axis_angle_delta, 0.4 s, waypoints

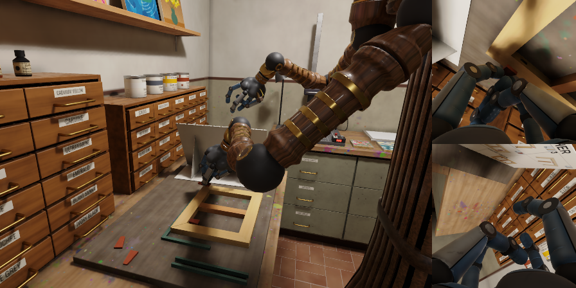R 586 -392 1207, 59 -17 -79, 76 -22 62, 6, tips 0 34 122, 35 0 179, 0 60 179, -35 0 179. L 642 -94 945, 47 -8 -88, -87 13 -48, 0, tips 0 -33 118, 13 0 176, 0 4 157, -13 1 177. Base. Camera 331 886 1423, 26 -92 -29, -96 -28 2

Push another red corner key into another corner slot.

right position: 0.0 0.0 0.0; rotation: -0.81 0.45 -0.37 0.1; gripper: 0.6; thumb: 0.0 0.0 0.0; index: 0.0 0.0 -0.1; middle: 0.0 0.0 0.0; ring: -0.1 0.1 0.0
left position: -5.8 2.0 -0.9; rotation: 0.08 0.03 1.00 7.4; thumb: 0.0 -0.2 0.4; index: -1.5 0.0 -1.0; middle: 0.0 1.0 -0.8; ring: 1.6 0.0 -1.0
base: 0.0 0.0 0.0
